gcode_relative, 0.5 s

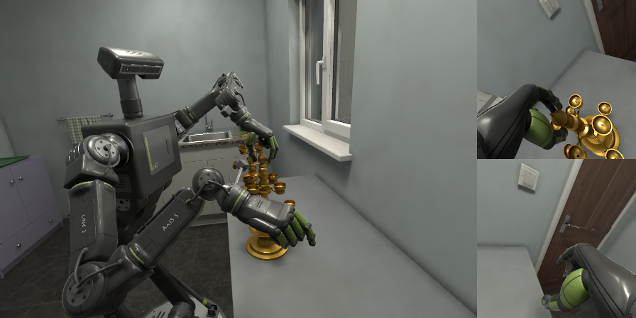R 553 -262 250, 43 16 -89, 86 -38 35, 41, tips 15 8 124, 15 85 125, 6 43 74, -10 40 66, -22 39 60. L 449 41 347, 0 -1 -100, -100 -2 0, 34, tips 15 -22 124, 25 -72 126, 7 -72 126, -10 -43 56, -22 -42 51. Base. Camera 555 -709 572, -23 93 -28, 97 22 -8

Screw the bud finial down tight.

T1 G91 G1 X0.1 Y-0.8 Z-0.3
T2 G91 G1 X0.7 Y-2.2 Z1.2 A-0.1 B0.3 C55.1 S34.3
T2 M100 (index) -0.8 -0.7 0.1
T2 M100 (middle) -1.0 1.6 -0.8
T2 M100 (ring) 0.2 1.4 7.3
T2 M100 (little) 0.0 2.3 5.7
